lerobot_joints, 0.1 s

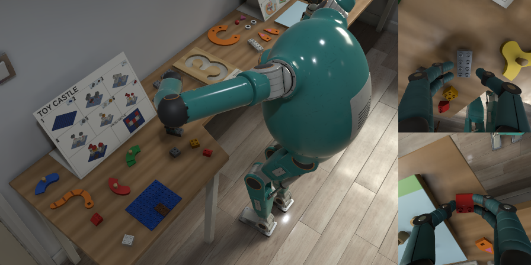R joints 55 123 -91 124 92 -34 -58, 216 -521 30, 0 0 -100, 30 95 0, 26, tips 0 -22 145, 12 22 146, -12 22 146. L joints 81 91 -85 125 -98 64 -17, 370 329 49, 0 0 -100, 32 -95 0, 41, tips 0 30 145, 12 -28 147, -12 -28 146. Torso joints 441. Base. Camera -289 1073 1195, 38 -52 -77, -80 -59 1
{"right_j1.pos": 54.9, "right_j2.pos": 123.0, "right_j3.pos": -90.7, "right_j4.pos": 124.2, "right_j5.pos": 92.0, "right_j6.pos": -34.0, "right_j7.pos": -58.1, "right_grip.pos": 21, "right_thumb_x.pos": 0.0, "right_thumb_y.pos": -21.5, "right_thumb_z.pos": 145.2, "right_index_x.pos": 11.5, "right_index_y.pos": 21.6, "right_index_z.pos": 146.3, "right_middle_x.pos": -11.5, "right_middle_y.pos": 21.7, "right_middle_z.pos": 146.3, "left_j1.pos": 80.8, "left_j2.pos": 91.4, "left_j3.pos": -84.7, "left_j4.pos": 125.4, "left_j5.pos": -98.1, "left_j6.pos": 63.9, "left_j7.pos": -16.8, "left_grip.pos": 32, "left_thumb_x.pos": 0.0, "left_thumb_y.pos": 29.7, "left_thumb_z.pos": 145.4, "left_index_x.pos": 11.5, "left_index_y.pos": -28.0, "left_index_z.pos": 146.5, "left_middle_x.pos": -11.5, "left_middle_y.pos": -28.3, "left_middle_z.pos": 146.3, "t1.pos": 441.4, "forward.pos": 0.0, "left.pos": 0.0, "turn_left.pos": 0.0}

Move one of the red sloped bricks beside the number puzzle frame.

{"right_j1.pos": 56.5, "right_j2.pos": 124.3, "right_j3.pos": -85.6, "right_j4.pos": 129.8, "right_j5.pos": 90.1, "right_j6.pos": -39.6, "right_j7.pos": -51.1, "right_grip.pos": 9, "right_thumb_x.pos": 0.0, "right_thumb_y.pos": -4.3, "right_thumb_z.pos": 138.5, "right_index_x.pos": 11.5, "right_index_y.pos": 7.6, "right_index_z.pos": 141.7, "right_middle_x.pos": -11.5, "right_middle_y.pos": 7.7, "right_middle_z.pos": 141.6, "left_j1.pos": 80.8, "left_j2.pos": 91.3, "left_j3.pos": -84.8, "left_j4.pos": 125.3, "left_j5.pos": -98.1, "left_j6.pos": 63.9, "left_j7.pos": -16.9, "left_grip.pos": 33, "left_thumb_x.pos": 0.0, "left_thumb_y.pos": 30.3, "left_thumb_z.pos": 145.4, "left_index_x.pos": 11.5, "left_index_y.pos": -28.3, "left_index_z.pos": 146.6, "left_middle_x.pos": -11.5, "left_middle_y.pos": -28.6, "left_middle_z.pos": 146.4, "t1.pos": 441.4, "forward.pos": -0.2, "left.pos": 0.0, "turn_left.pos": 0.0}
